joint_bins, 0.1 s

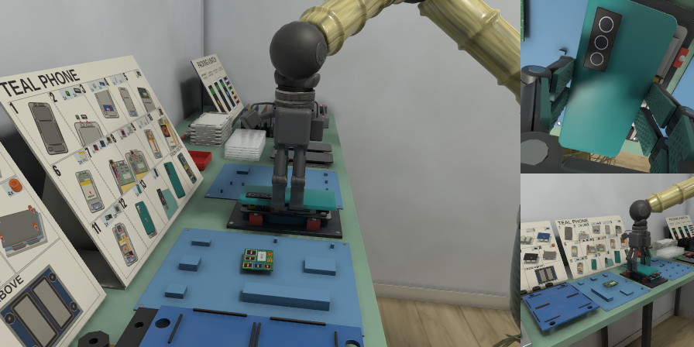R joints 129 3 69 101 -53 -69 62, 569 230 68, 0 0 -100, 37 -93 0, 73. Torso joints 442. Camera 309 859 338, 42 -84 -34, -89 -46 4

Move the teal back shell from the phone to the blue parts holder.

128 121 131 124 130 128 130 145 128
